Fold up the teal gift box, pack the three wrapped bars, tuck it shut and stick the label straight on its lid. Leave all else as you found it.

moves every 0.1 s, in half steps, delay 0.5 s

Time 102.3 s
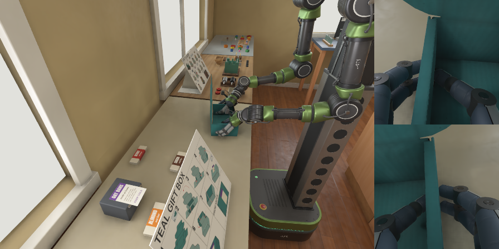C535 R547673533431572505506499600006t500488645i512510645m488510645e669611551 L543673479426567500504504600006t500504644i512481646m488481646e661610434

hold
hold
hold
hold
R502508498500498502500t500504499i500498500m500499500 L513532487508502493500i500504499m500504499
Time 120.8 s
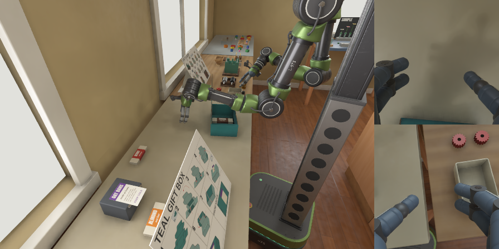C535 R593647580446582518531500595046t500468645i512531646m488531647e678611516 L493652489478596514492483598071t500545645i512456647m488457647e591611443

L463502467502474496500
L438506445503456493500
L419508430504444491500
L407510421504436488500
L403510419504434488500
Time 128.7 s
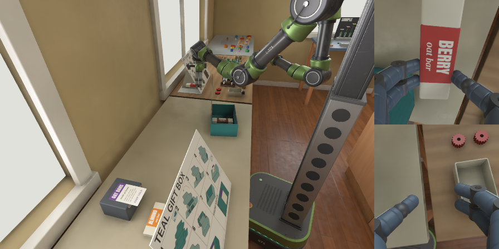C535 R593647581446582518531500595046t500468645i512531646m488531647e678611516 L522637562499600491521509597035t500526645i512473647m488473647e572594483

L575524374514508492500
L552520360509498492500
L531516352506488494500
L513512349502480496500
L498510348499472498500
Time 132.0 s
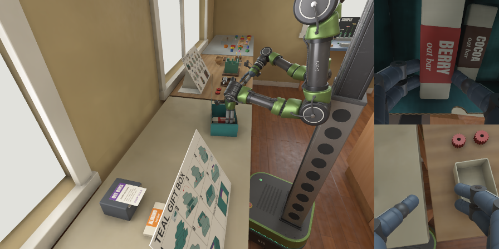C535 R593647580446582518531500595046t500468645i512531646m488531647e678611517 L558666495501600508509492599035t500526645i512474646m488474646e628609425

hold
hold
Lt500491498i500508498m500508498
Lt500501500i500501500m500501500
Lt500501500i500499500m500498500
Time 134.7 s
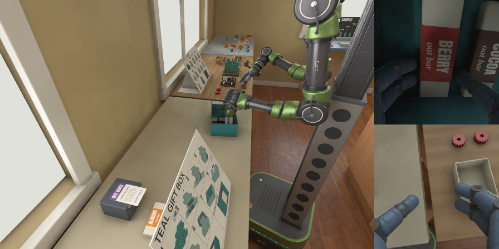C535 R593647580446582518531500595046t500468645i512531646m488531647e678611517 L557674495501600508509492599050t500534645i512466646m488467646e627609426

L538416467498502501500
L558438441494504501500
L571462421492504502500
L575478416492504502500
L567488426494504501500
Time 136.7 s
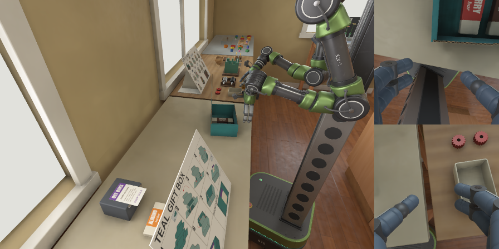C535 R593646580446582518531500595046t500468646i512531646m488531647e678610517 L576646475498600502512498599061t500540645i512462646m488461646e650598416

R500470500e502456499 L502468499e502456499
L500486500
hold
hold
hold
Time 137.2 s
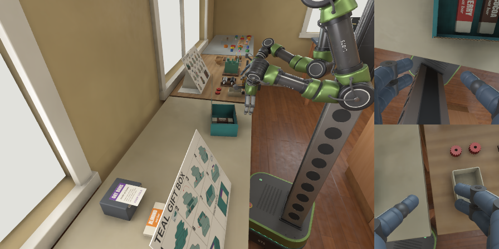C535 R593632580446582518531500595046t500468645i512531646m488531647e677599517 L576633475498600502512498599061t500540645i512462646m488461646e650587416

B501501500
B504508500
B511520499
R495498496 B518533499
B524543500
B527550500
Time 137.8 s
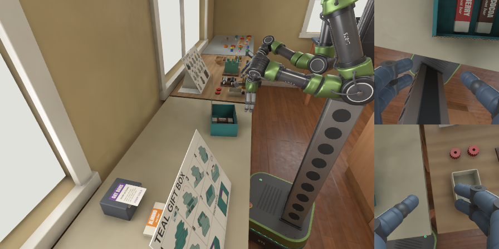C535 R593630580446582518531500595046t500468645i512531646m488531647e678594517 L576631475498600502512498599061t500540645i512462646m488461646e651581416

B528551499
B526547499
B522539499
B516529500
B508516500
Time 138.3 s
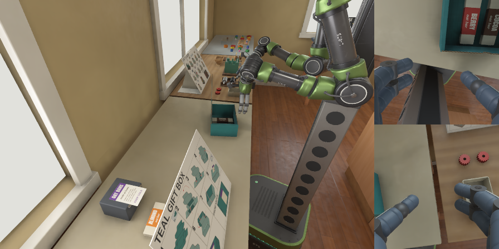C535 R582629574445582518531500595046t500468645i512531646m488531647e665594510 L565630469498600502512498599061t500540645i512462646m488461646e638581409

hold
hold
hold
hold
hold
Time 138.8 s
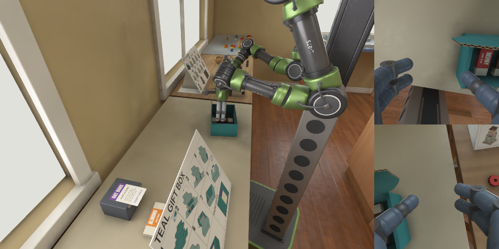C535 R556630561446582519532499595046t500468645i512531646m488531647e641594497 L539631456499600503513497599061t500540645i512462646m488461646e614581396

hold
hold
hold
hold
hold
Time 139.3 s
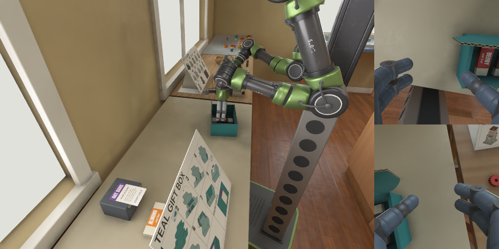C535 R557629561446582518532500595046t500468645i512531646m488531647e640594497 L540630456498600502513498599061t500540645i512462646m488461646e613581396

hold
hold
L491516482489512502500
L483534466478526507500
L473550449466540509500
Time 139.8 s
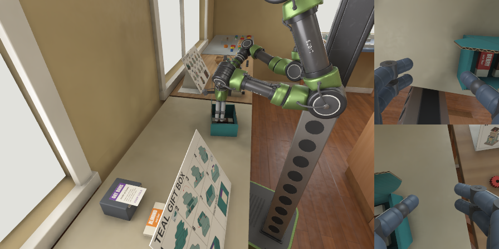C535 R556630561446582518532500595046t500468645i512531646m488531647e640594497 L539631456499600503513498599061t500540645i512462646m488461646e613581396

L464556442460546511500
L448554438455550511500
L432550436454550512500
L407540438455548514500
L389532439456546513500
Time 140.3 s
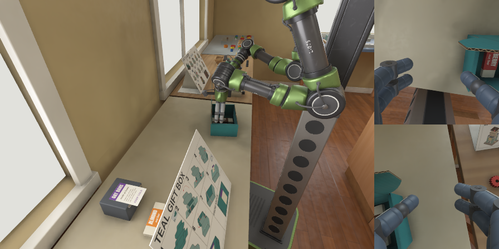C535 R556630561446582518532500595046t500468645i512531646m488531647e640594497 L538633453497600497519503598061t500540645i512462646m488461646e612582397

L374520442461542513500
L366510444464536513500
L365502445468532513500
L364496444471528511500
L366490440475526509500
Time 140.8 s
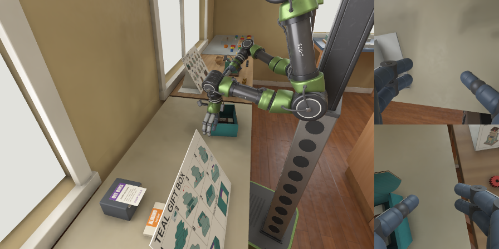C535 R556630561446582518532500595046t500468645i512531646m488531647e640594497 L525644439482594470550535579061t500540645i512462646m488461646e602588402

L367486434478524507500
L370482428480526505500
L374480423482526502500
L379478415483526499500
L382476409485528495500
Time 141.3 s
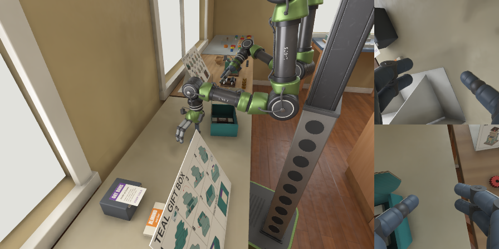C535 R556630561446582518532500595046t500468645i512531646m488531647e640594497 L496647427464581454564557551061t500540645i512462646m488461646e586594413

L390476399488528491500
L397476392490530487500
L410480382494532483500
L422486372497534480500
L447498361503536475500
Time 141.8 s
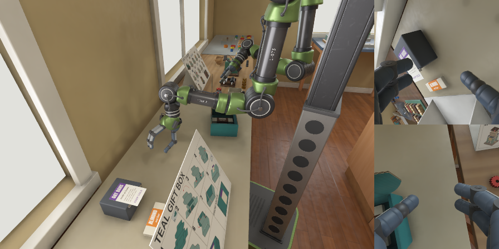C535 R556630561446582518532500595046t500468645i512531646m488531647e640594497 L468644411453574451571564529061t500540645i512462646m488461646e567595420

L471510355509538469500
L505524356516536464500
L532536362520534464500
L561546375526532463500
L582550390532528464500
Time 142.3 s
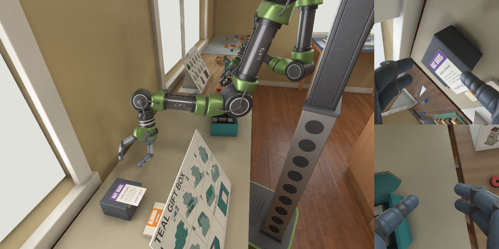C535 R556630561446582518532500595046t500468645i512531646m488531647e640594496 L446640388451576458582557508061t500540645i512462646m488461646e545592417

L599550410537524465500
L607548429538520467500
L597540451535516473500
L579530468528510480500
L550518485516506488500
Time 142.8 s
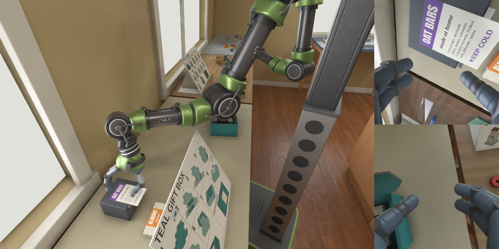C535 R556630560446582518532500595046t500468645i512531646m488531647e640594496 L447647358464591480593535489061t500540645i512462646m488461646e531586404

L525506494507502493500
hold
hold
hold
L501516502t500496500i500504500m500504500
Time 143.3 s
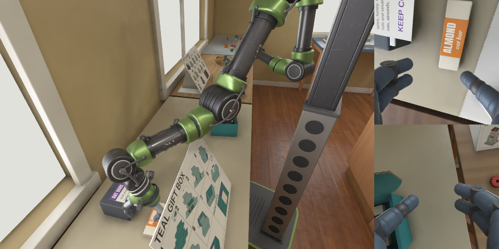C535 R556629560446582518532500595046t500468645i512531646m488531647e640594497 L468657344484598510597518482061t500540645i512462646m488461646e528581390

L500534504t500495500i500503500
L500550507t500497500m500503500
L498554508t500495500i500504500m500504500
L500552507t500488498i500510499m500509499
L500546507t500497500i500503500m500503500
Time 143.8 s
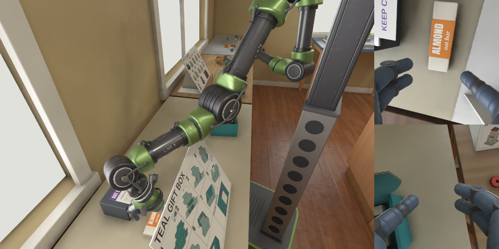C535 R556630561446582518532500595046t500468645i512531646m488531647e640594497 L470658343487598513597515482061t500540645i512462646m488461646e528580389

L498538504t500503501i500498500m500498500
L499530503
L499520503
L502514503t500502500
hold
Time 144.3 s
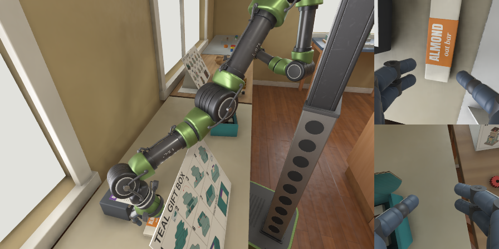C535 R556630560446582518532500595046t500468645i512531646m488531647e640594497 L470668344488598514597515482048t500532645i512468646m488467646e524577387

hold
hold
hold
Lt500496500i500505500m500505500
hold
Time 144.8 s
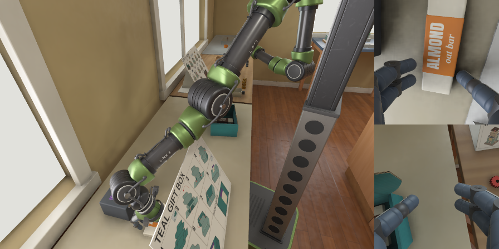C535 R556629561446582518532500595046t500468645i512531646m488531647e640594497 L469675345487598513597515482052t500535645i512466646m488466646e519573384

hold
Lt500496500i500504500m500505500
L501502502t500496500i500504500m500505500
Li500504500
Lt500496500i500504500m500505500
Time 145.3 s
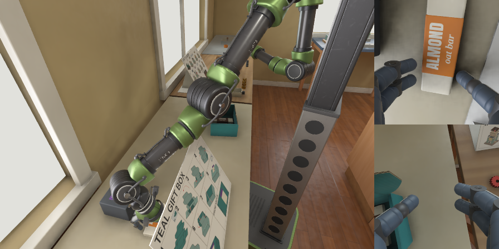C535 R556630561446582518532500595046t500468645i512531646m488531647e640594497 L469675345488598513597514481049t500534645i512468646m488467646e519572383

Lt500499500i500504500m500499500
Lt500498500i500501500m500502500
Lt500491498i500506498m500507498
Lt500484496i500511497m500513497
Lt500482495i500513496m500514496
Lt500482495i500513496m500514496
Li500513496
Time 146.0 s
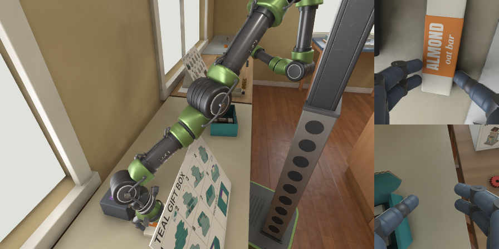C535 R556630561446582518532500595046t500468645i512531646m488531647e640594497 L469675345488598513597514482039t500530645i512474647m488473647e519572383

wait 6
L502482499
L502462499
L505434497
L511416495
L513416494i500509498m500517495
L511428495
L508454497
hold
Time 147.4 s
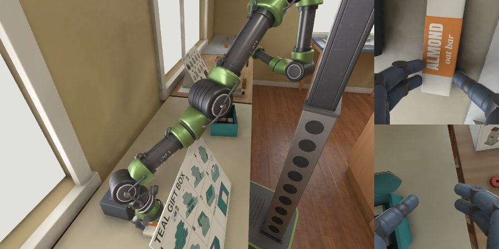C535 R556630560446582518532500595046t500468645i512531646m488531647e640594497 L469673345488598513597515482035t500528644i512476646m488475646e521574385

hold
hold
hold
hold
hold
